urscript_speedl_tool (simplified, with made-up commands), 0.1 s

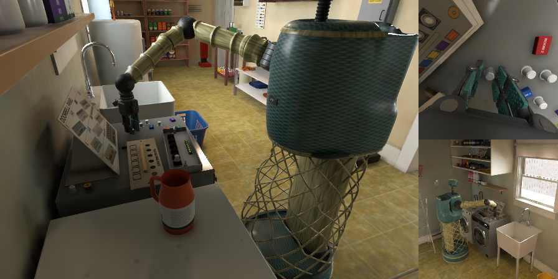R -387 544 1123, 0 100 1, 58 -1 82, 29. Base. Camera 573, 0 47 88, 100 -1 0

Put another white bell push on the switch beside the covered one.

speedl(in_tool([-0.002, 0.003, 0.000, 0.00, 0.00, 0.00]), a=5)
rq_move(254)
set_base([0.000, 0.000, 0.00])
